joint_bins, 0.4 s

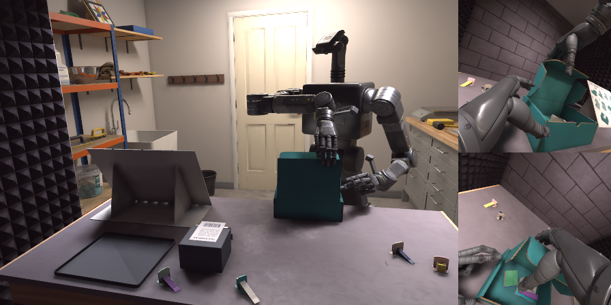R joints 91 -1 -88 97 49 -75 72, 423 186 1107, 12 7 -99, 85 51 14, 96, tips 16 -12 123, 21 106 124, 4 106 125, -13 107 122, -28 105 102. L joints -36 9 7 124 136 -15 -70, 347 211 993, 73 -64 -24, -65 -54 -54, 96, tips 15 8 123, 24 -106 124, 6 -106 126, -10 -40 66, -21 -40 59. Torso joints 390. Base. Camera 1439 664 1414, -70 -67 -24, -68 73 -4

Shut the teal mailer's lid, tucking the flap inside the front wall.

129 131 130 137 135 122 128 255 128 128 128 128 127 128 128 128 128 128 128 128 128 128 128 129 126 120 131 122 138 128 255 128 131 128 128 128 128 128 128 128 128 128 128 128 128 128 128 128 128 128
